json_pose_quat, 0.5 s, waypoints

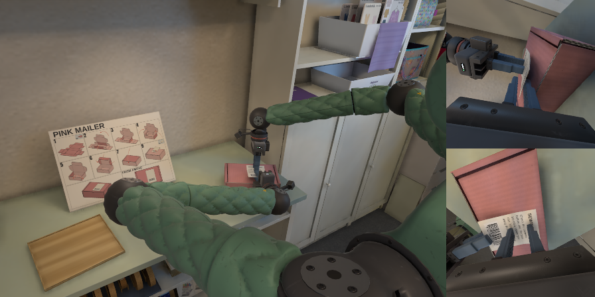R 866 -143 86, -14 7 -99, 90 -42 -15, 28. L 802 -112 90, 96 -22 -16, -14 7 -99, 13. Base. Camera -66 473 782, 78 -39 -49, -42 -91 4
{"right": {"position": [0.866, -0.143, 0.086], "rotation": [0.066, -0.841, -0.535, 0.040], "gripper": 0.028}, "left": {"position": [0.802, -0.112, 0.090], "rotation": [0.414, -0.465, 0.601, -0.501], "gripper": 0.013}, "base": [0.000, 0.000, 0.000]}

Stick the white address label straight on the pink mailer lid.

{"right": {"position": [0.866, -0.144, 0.083], "rotation": [0.067, -0.841, -0.536, 0.041]}, "left": {"position": [0.773, -0.102, 0.092], "rotation": [0.414, -0.466, 0.600, -0.502]}}
